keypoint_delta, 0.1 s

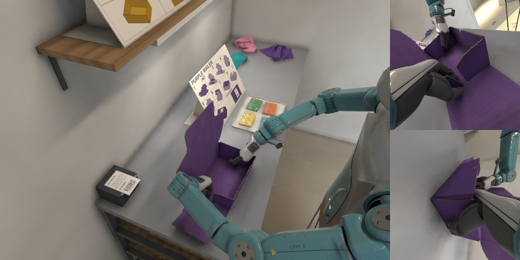R 159 861 726, -48 81 35, -58 1 -82, 16, tips 16 30 122, 25 61 126, 4 63 123. L 20 867 542, 7 100 -3, -50 1 -87, 2, tips 18 -39 123, 24 -55 124, 5 -57 124. Base. Camera 1667, -1 68 73, 100 2 0

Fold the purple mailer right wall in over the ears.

R498502499496501492513501516t500515494i496479491m500500500 L500502500495500492504500508t499506500i501493500m500494500 B500500500
